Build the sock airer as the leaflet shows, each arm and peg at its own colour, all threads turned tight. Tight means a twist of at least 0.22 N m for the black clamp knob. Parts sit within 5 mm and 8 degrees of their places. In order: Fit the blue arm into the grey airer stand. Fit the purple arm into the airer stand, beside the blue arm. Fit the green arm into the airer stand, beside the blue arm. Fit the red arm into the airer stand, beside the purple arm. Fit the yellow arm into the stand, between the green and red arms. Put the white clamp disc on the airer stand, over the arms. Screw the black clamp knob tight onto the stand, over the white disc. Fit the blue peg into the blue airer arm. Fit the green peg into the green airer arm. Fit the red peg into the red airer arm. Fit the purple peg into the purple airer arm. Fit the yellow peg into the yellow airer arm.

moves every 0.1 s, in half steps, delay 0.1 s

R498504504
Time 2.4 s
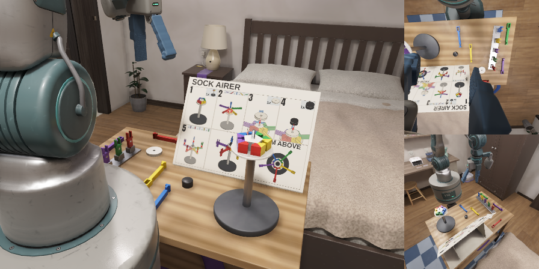C526 R461545444501600500424500565090e448437367

E501494
E502481
E502471
E502473
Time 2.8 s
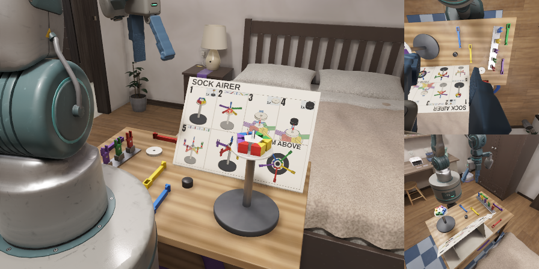C526 R462544443501600501424500565090e448437367

hold
hold
hold
hold
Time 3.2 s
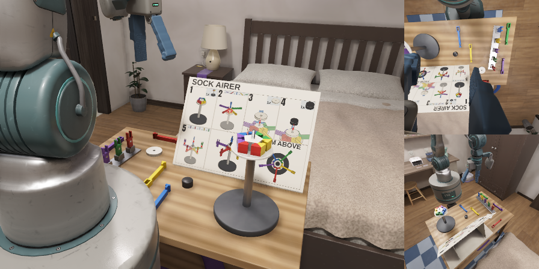C526 R462544444501600501424500565090e448437367

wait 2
R501494502500500500460
R503490500500500500460
R505504496500500500460
R508532491498498501460
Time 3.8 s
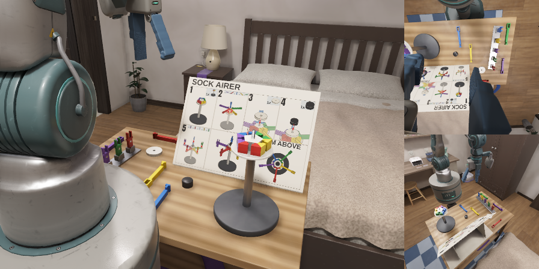C526 R462543443501600501424500565064e448437366

R511566482500496503472
R515592477503492503500
R517614470505486506500
R518626468506480508500
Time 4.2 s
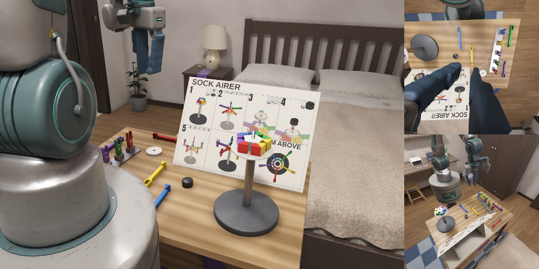C526 R464557438499600502421498562023e450438370

R519630465507478510500
R518630463507478510500
R518630465506480510500
R517628466506480510500
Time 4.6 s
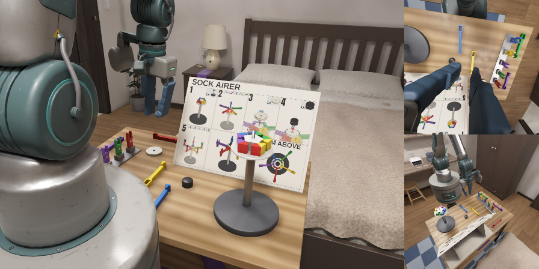C526 R468583430490599505413489549023e459444384

R517620468505480509500
R517608471504482509500
R515598475505486506500
R517592480504488505500
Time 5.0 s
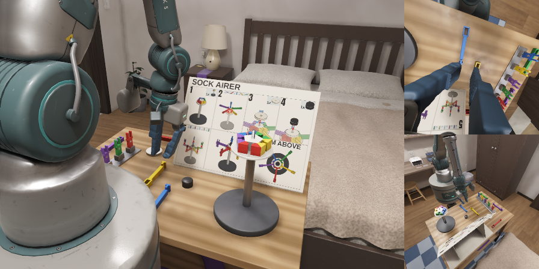C526 R471607423482598507409481537023e472457401

R514580486
R509566496
R506548504
R505530507
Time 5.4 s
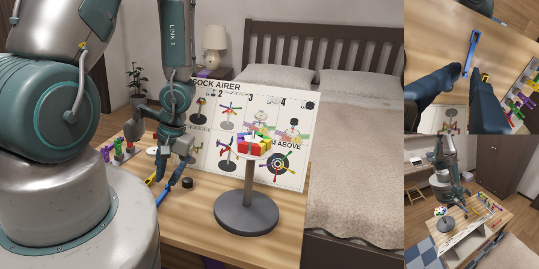C526 R473623419481598507408479533023e481469411

R505514509
hold
hold
R503500508
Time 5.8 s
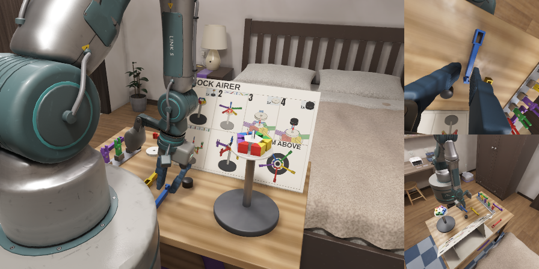C526 R473626419481598507408480533023e482471412

R498508505500498500500
R493518505
R491528505
R492532507
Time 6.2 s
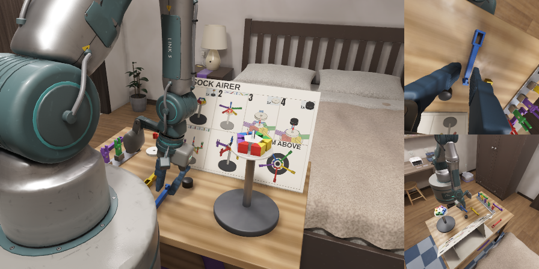C526 R472629419481598507408480532023e482474415

R494532506
R498526507
R503518508
R503510508500500500477
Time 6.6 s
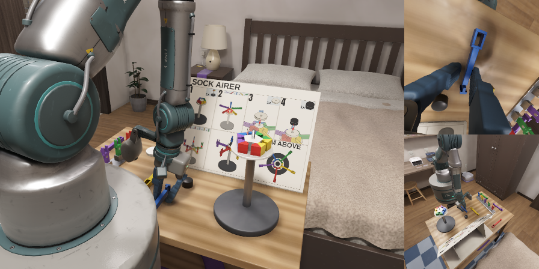C526 R470635419481598507408480532023e483480419

R503504508
hold
hold
hold
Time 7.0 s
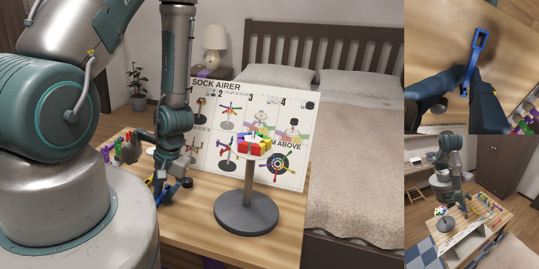C526 R470636419481598507408480532011e483480420

hold
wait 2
R503498508
R503488508
R503472508
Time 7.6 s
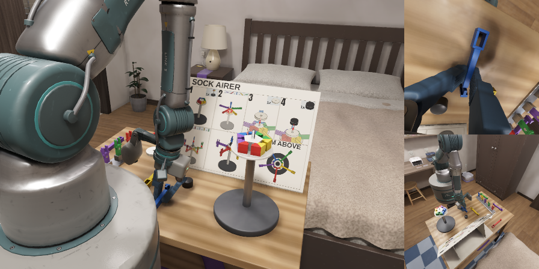C526 R470635419481598507408480532011e483479419

R503442508501502502500
R503418508499508503500
R509402514499528503500
R512400521497548503500
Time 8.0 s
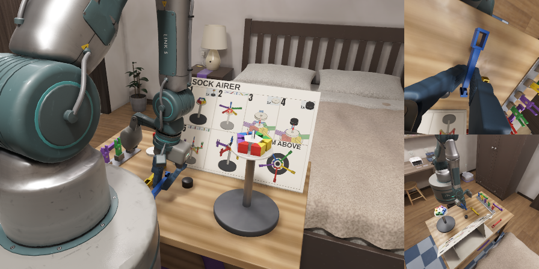C526 R471620420481598509411479539011e478465409

R522410534497566503500
R531424547497576502500
R543440558498584501500
R552450564499586501500
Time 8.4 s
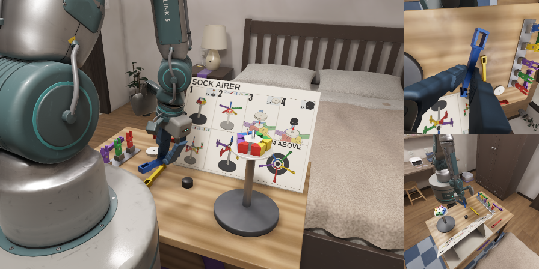C526 R477604427487598517441478578011e472453396

R557458560499584502500
R557460551500578500500
R555462541500572500500
R557460531500570498500
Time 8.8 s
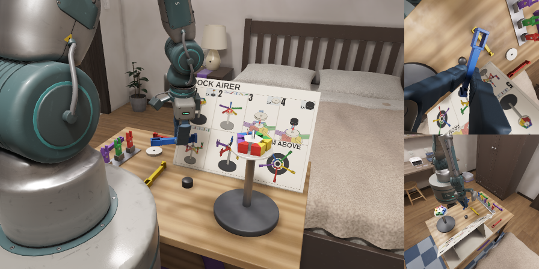C526 R488596437497598522491478597011e470450392

R562460524498572498500
R564458512498574498500
R569456502500578498500
R572454489499582498500
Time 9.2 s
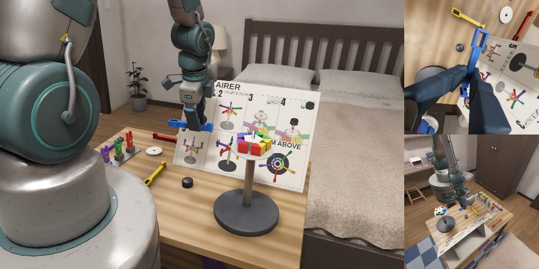C526 R501587439509597521540478589011e469447386

R573454478499588498500
R575454469499588498500
R571458459499582498500
R566460456498572499500
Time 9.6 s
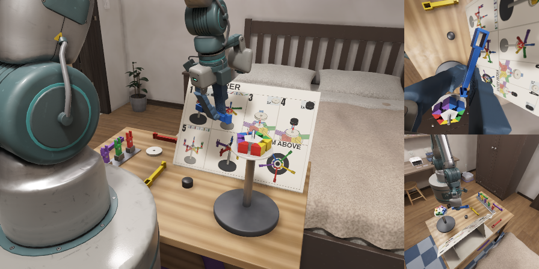C526 R516577433519597513583477552011e469444380

R557466453497554498500
R548476459497536496500
R535494468499520497500
R523510480
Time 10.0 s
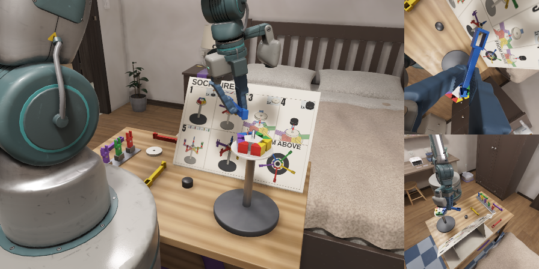C526 R526571424523597507594476526011e469443375

R510520493
R502520501
R499512504
hold
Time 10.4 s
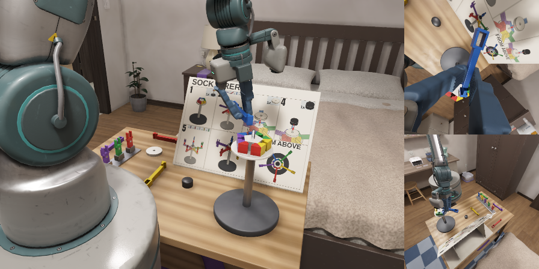C526 R527574422523597506594476526011e471444376

hold
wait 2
R500506506
R500506508
R500506506
